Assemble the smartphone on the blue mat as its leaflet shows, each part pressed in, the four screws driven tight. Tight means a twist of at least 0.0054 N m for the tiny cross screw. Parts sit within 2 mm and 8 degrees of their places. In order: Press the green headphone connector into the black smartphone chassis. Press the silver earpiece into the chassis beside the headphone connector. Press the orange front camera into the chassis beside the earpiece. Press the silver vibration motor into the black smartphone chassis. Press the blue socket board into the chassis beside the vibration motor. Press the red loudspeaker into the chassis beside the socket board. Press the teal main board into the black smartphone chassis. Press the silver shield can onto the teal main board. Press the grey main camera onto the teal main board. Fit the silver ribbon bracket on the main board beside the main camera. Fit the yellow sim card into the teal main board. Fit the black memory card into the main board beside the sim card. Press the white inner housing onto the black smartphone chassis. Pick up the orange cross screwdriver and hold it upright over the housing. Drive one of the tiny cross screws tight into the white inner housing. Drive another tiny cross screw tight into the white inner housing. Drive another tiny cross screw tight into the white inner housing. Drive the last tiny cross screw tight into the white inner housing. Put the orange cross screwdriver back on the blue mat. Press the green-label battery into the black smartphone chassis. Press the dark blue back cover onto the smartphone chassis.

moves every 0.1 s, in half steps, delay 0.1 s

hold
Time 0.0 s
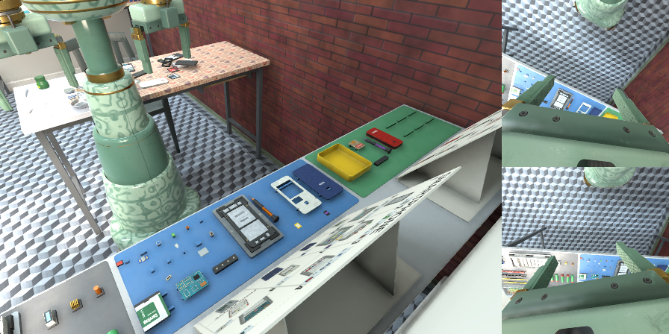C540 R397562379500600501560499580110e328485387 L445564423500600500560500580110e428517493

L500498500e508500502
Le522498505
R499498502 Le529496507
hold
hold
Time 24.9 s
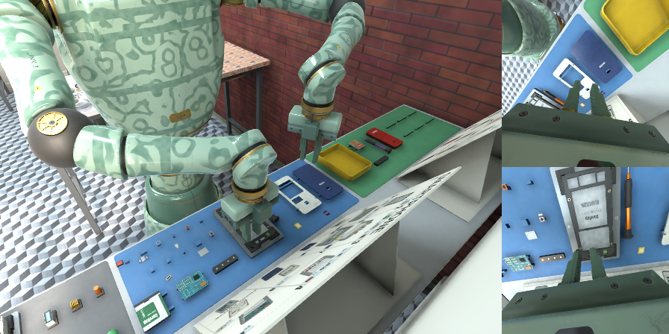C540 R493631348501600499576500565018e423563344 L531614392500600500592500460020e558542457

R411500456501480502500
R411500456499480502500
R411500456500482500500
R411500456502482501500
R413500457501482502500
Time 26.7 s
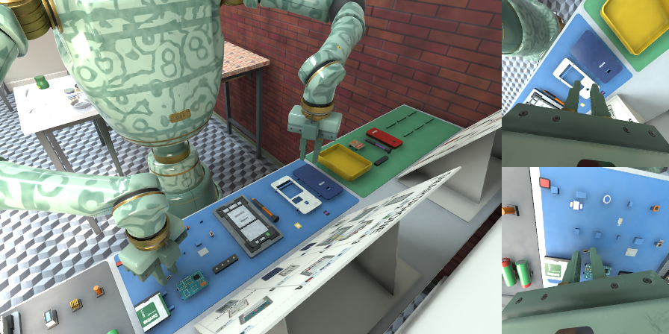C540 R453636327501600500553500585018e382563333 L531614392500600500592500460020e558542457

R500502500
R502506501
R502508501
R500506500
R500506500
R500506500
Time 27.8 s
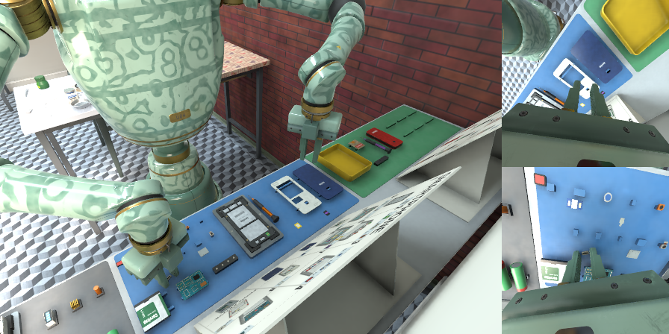C540 R453638327500600500553500585018e383564333 L531614392500600500592500460020e558542457

hold
hold
hold
hold
R500500500500500500493
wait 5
R501476502
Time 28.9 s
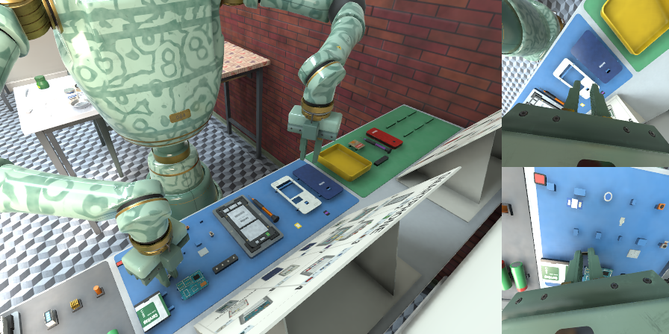C540 R453638327500600500553500585012e383564333 L531614392500600500592500460020e558542457

R509458505
R535464515500508500500
R562482529500516500500
R584492538500520500500
R593498543500520500500
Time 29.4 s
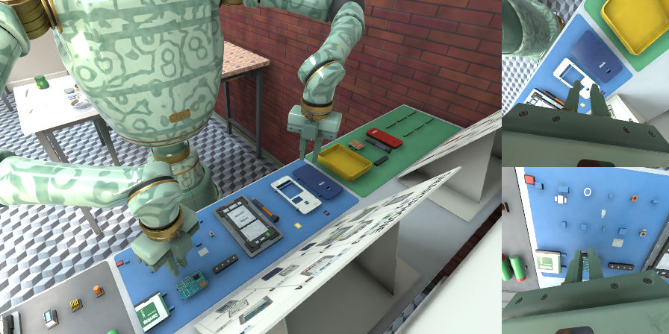C540 R460632331501600500558500582012e389562332 L530614392500600500592500460020e558542457

R597498544500522500500
R597498544498522499500
R595498544498522499500
R594498541501522498500
R583498536501520498500
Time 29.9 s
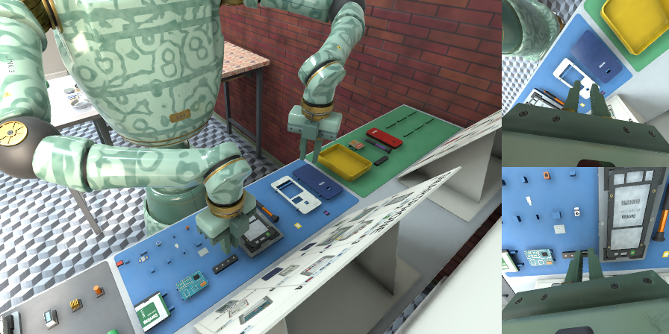C540 R486632342499600500573500568012e415563340 L531614392500600500592500460020e558542457

R566500531499516498500
R540506519
R519510508
R506508502500502500500
R501504502
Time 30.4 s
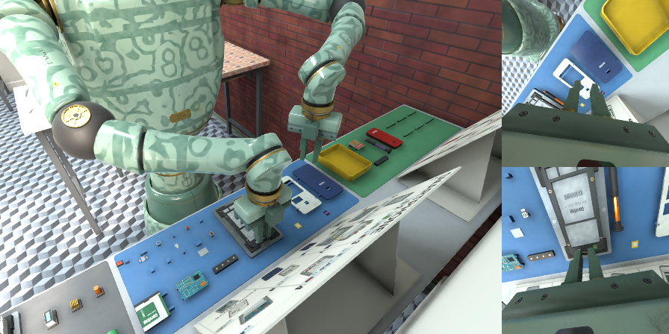C540 R501633348500600500580500560012e430563349 L531614392500600500592500460020e558542457

hold
R500500500
hold
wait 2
R499502502
R499504502
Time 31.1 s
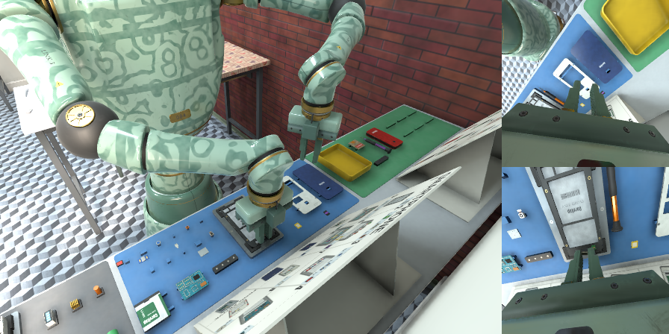C540 R502633349500600500581500559012e431563350 L531614392500600500592500460020e558542457

R500506500
R498504499
hold
hold
R500500500
hold
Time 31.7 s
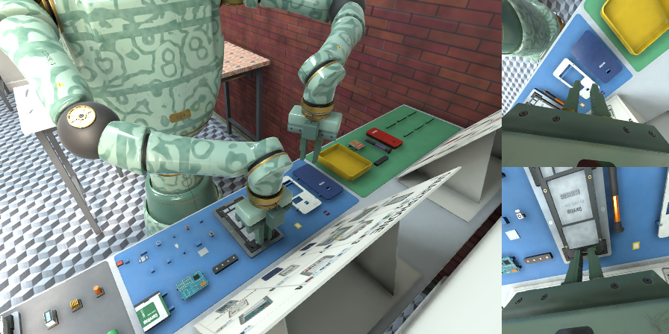C540 R502635349500600500581500559012e431564350 L531614392500600500592500460020e558542457

hold
hold
R499498502501498498505
hold
R500500500500500500500
R500500500
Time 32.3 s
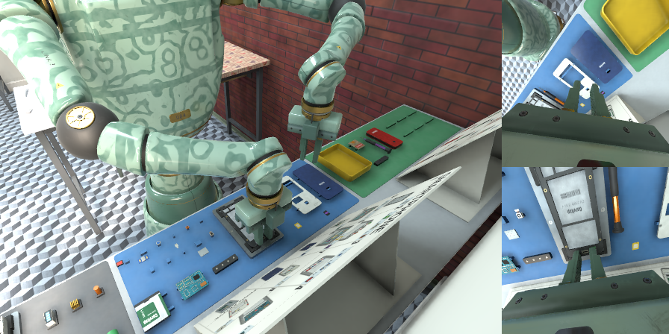C540 R502635349500600500580499560017e430564350 L531614392500600500592500460020e558542457

R500496500
R498494499
R496492505498500499483
R490496512
R490500514500500500500
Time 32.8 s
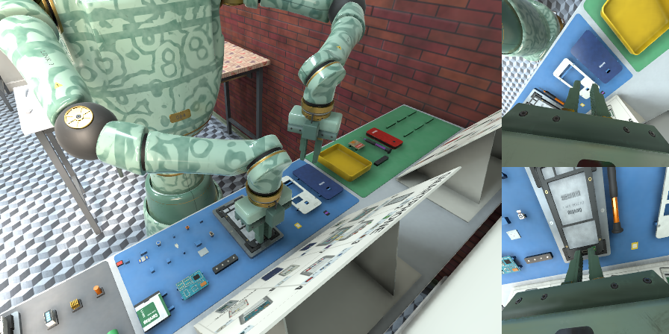C540 R501634349501600499580500559000e430563350 L531614392500600500592500460020e558542457

R493504508
R499506502
R500508500
hold
hold
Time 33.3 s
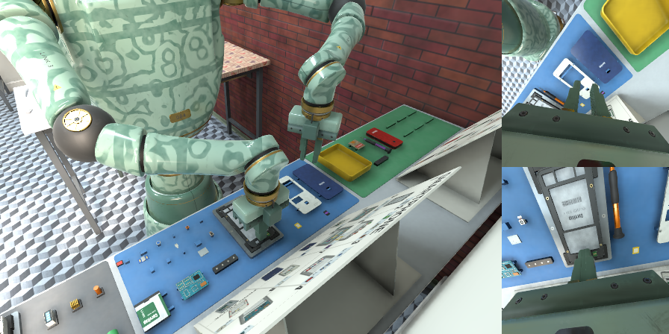C540 R500635351500600500581500559000e429564349 L531614392500600500592500460020e558542457

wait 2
R489486503500500500513
R474472504
R446478506
R421492513
R405500517
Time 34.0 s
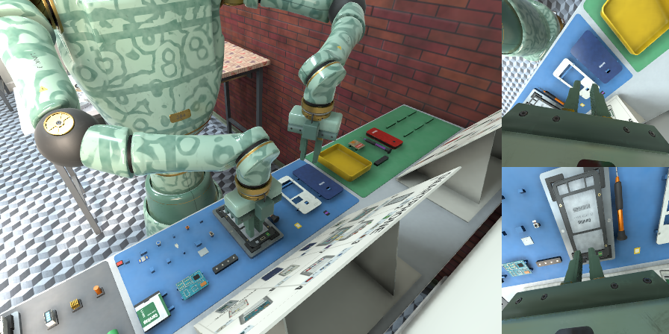C540 R494631351501600499581500559013e423564344 L531614392500600500592500460020e558542457

R398500519
R396500518
R399500517
R412502515
R427504513
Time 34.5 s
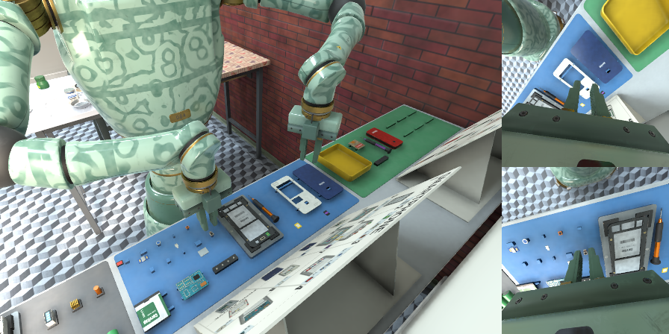C540 R468631356501600499581500559013e399565335 L531614392500600500592500460020e558542457

R455508509
R477514506
R491514501
hold
hold
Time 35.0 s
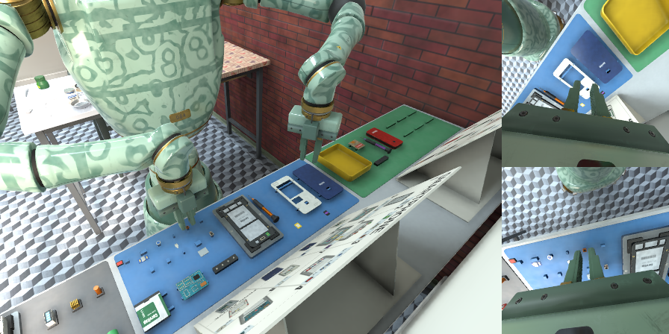C540 R457634358501600500581500559013e390566335 L531614392500600500592500460020e558542457

hold
hold
R499500502
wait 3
R500504500
R499508502
R498508501
R498508501
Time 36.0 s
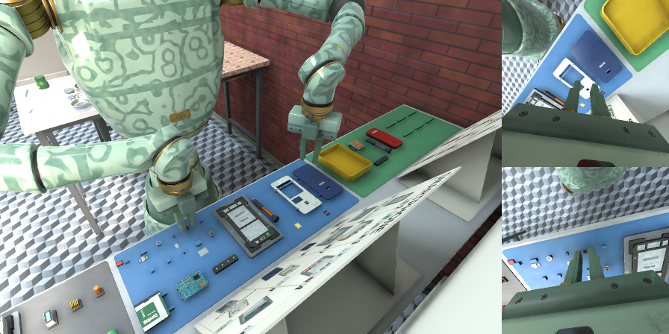C540 R457635358500600500581500559013e390567335 L531614392500600500592500460020e558542457

R500508500
R500506500
hold
hold
R499500502500500500495
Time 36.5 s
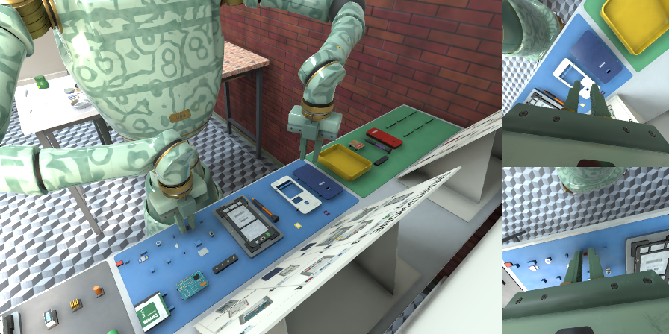C540 R457637358500600500581500559013e389568336 L531614392500600500592500460020e558542457

hold
hold
R500498500
hold
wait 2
R506480500
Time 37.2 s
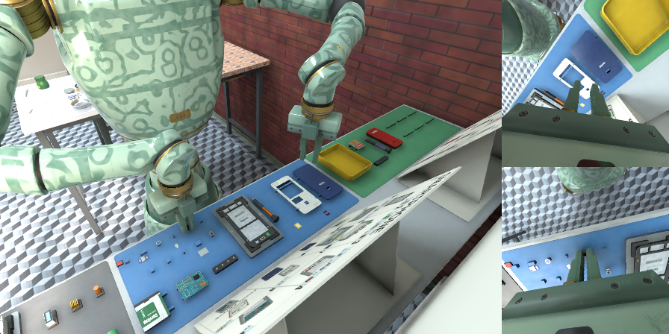C540 R457637358500600500581500559007e389568336 L531614392500600500592500460020e558542457

R518464495
R546472487
R573488481
R591496476
R598496474
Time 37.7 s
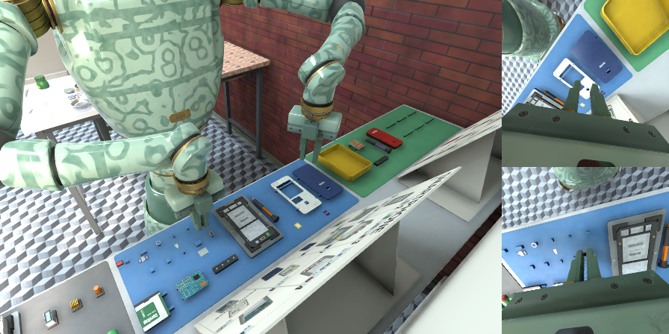C540 R469632355500600500581500559007e398565335 L531614392500600500592500460020e558542457

R598498474
R596498475
R584498478
R569498481
R543504488
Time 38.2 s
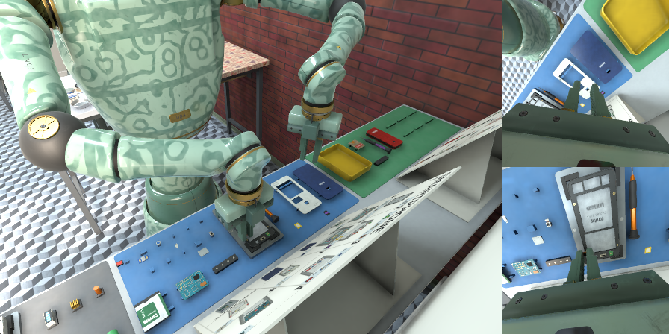C540 R494631348499600501581500559007e421564343 L531614392500600500592500460020e558542457

R521510494
R507510496
R504504499
hold
hold
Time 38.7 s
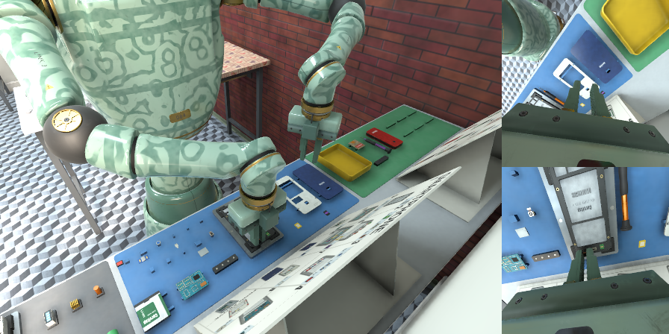C540 R499633347500600500580500559007e427563347 L531614392500600500592500460020e558542457

hold
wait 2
R498502501
R498504501
R498504501
R500504500
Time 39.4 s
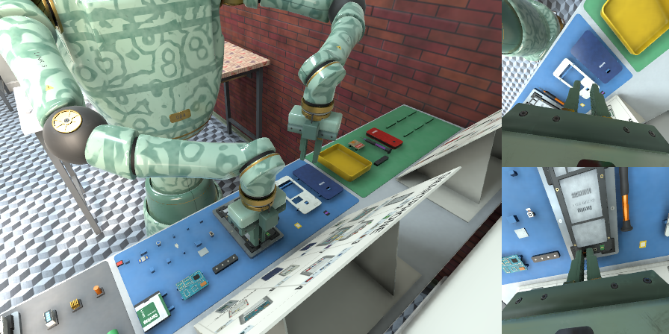C540 R498634347500600500581500559007e427564347 L531614392500600500592500460020e558542457

R500504500
hold
hold
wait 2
R500500500500500500505
hold
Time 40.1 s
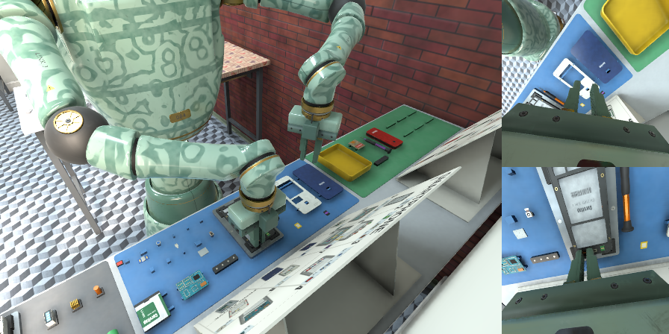C540 R498635347500600500581500559007e427564348 L531614392500600500592500460020e558542457

hold
hold
R498496501
R498492501
R497492503500500500488
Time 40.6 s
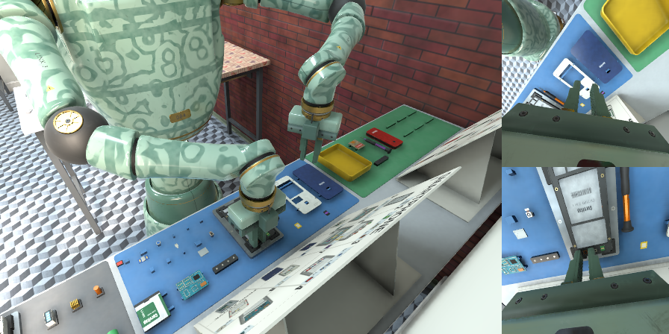C540 R498634347500600500581500559012e427564348 L531614392500600500592500460020e558542457

R495496511
R494502513
R496506507
R498506501
R500506500
